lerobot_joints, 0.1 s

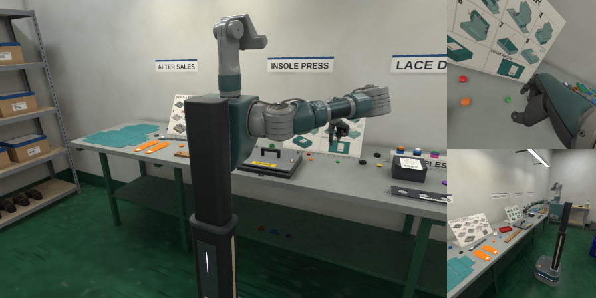R joints 100 49 -113 89 60 -60 74, 656 -265 125, 0 0 -100, 93 -37 0, 29, tips 15 16 125, 15 77 126, 6 44 74, -10 40 66, -21 40 59. Torso joints 720. Base. Camera -743 -427 603, 81 47 -35, 48 -87 -4
{"j1.pos": 99.8, "j2.pos": 49.3, "j3.pos": -112.6, "j4.pos": 89.2, "j5.pos": 60.0, "j6.pos": -59.9, "j7.pos": 74.2, "grip.pos": 30, "thumb_x.pos": 14.9, "thumb_y.pos": 16.4, "thumb_z.pos": 124.9, "index_x.pos": 14.7, "index_y.pos": 77.1, "index_z.pos": 125.8, "middle_x.pos": 6.4, "middle_y.pos": 43.7, "middle_z.pos": 74.0, "ring_x.pos": -9.9, "ring_y.pos": 40.2, "ring_z.pos": 65.9, "little_x.pos": -21.0, "little_y.pos": 39.6, "little_z.pos": 59.1, "t1.pos": 719.9, "forward.pos": 0.0, "left.pos": 0.0, "turn_left.pos": 0.0}

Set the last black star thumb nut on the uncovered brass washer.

{"j1.pos": 97.2, "j2.pos": 52.5, "j3.pos": -111.9, "j4.pos": 77.5, "j5.pos": 70.9, "j6.pos": -46.5, "j7.pos": 47.4, "grip.pos": 30, "thumb_x.pos": 15.0, "thumb_y.pos": 16.5, "thumb_z.pos": 124.9, "index_x.pos": 14.6, "index_y.pos": 76.9, "index_z.pos": 125.8, "middle_x.pos": 5.7, "middle_y.pos": 43.9, "middle_z.pos": 73.7, "ring_x.pos": -9.9, "ring_y.pos": 40.3, "ring_z.pos": 65.2, "little_x.pos": -20.7, "little_y.pos": 39.6, "little_z.pos": 59.1, "t1.pos": 718.0, "forward.pos": -0.1, "left.pos": -0.1, "turn_left.pos": 0.0}
